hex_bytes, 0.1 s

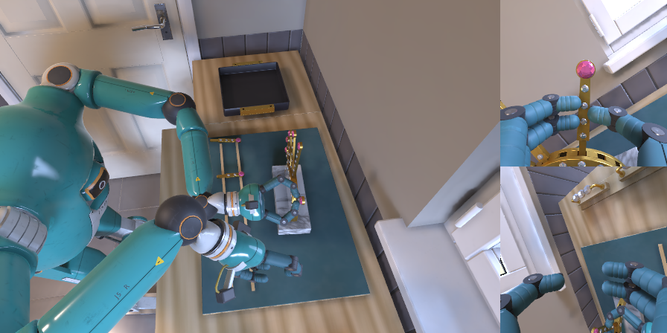R 43 592 186, 63 77 -8, -75 64 19, 40, tips 0 -29 129, 12 28 131, -12 28 130. L 107 678 395, 100 -4 6, 7 61 -79, 7, tips 0 13 130, 12 -11 131, -12 -12 131. Base. Camera 853, -2 81 59, 100 2 0

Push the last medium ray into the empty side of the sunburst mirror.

800800800800800800AE78008008008008008008008008007D08007FD800800800FFF800800800800800800800800800800800800
